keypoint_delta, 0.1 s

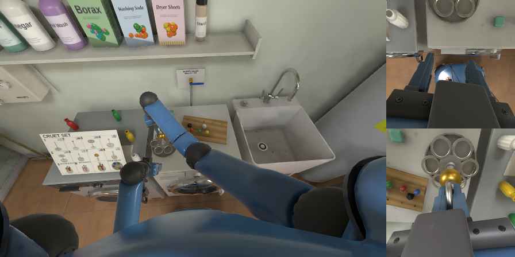R -187 664 444, 0 100 0, -94 0 -33, 12. L -193 686 247, 4 90 43, 100 0 -10, 57. Base. Camera 904, 0 83 56, 100 0 0

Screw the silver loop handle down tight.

R500505500489501489510501512 L500500500 B500500500
